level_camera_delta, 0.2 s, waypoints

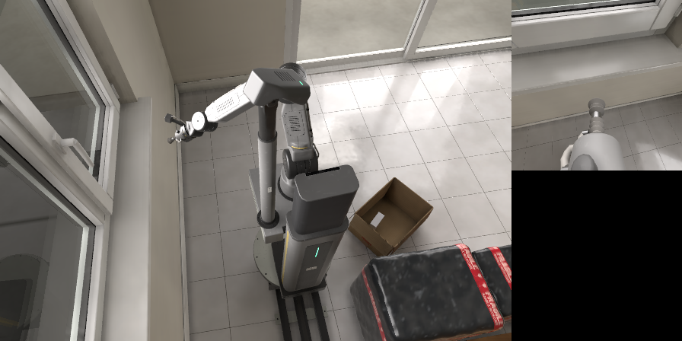R -373 1105 830, -80 60 4, -9 -18 98, 40. Base. Camera 2154, -3 85 53, 100 3 0

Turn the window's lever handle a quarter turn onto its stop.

R471475459501494510500 B500500500
